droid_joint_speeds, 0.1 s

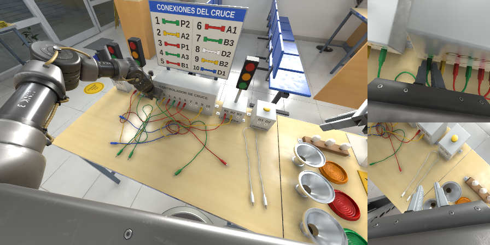R joints 143 71 -124 127 -68 18 -75, 442 -374 297, 30 30 -91, 71 -71 0, 26. L joints 94 27 -124 71 -35 -5 -54, 732 270 61, 49 -11 -87, -22 -98 0, 12. Torso joints 728. Base. Camera 126 12 618, 62 10 -78, 16 -99 0

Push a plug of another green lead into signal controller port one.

[-0.02, -0.02, 0.00, -0.01, 0.01, 0.00, 0.01, 0.76, -0.01, -0.01, 0.00, -0.03, 0.01, 0.02, -0.01, 0.78, 0.000, 0.000, 0.000, 0.00]
